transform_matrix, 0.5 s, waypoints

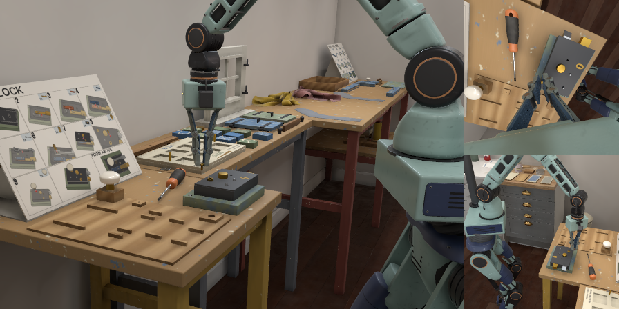R 472 -253 99, 0 0 -100, -98 -19 0, 7. Base. Camera 410 1008 429, -1 -97 -25, -100 0 4
matrix: 0.191 -0.982 0.004 0.472 -0.982 -0.191 -0.002 -0.253 0.003 -0.003 -1.000 0.099; gripper: 0.007
base: 0.000 0.000 0.000

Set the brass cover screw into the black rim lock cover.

matrix: 0.095 -0.995 -0.005 0.404 -0.995 -0.095 0.000 -0.287 0.000 0.005 -1.000 0.090; gripper: 0.000
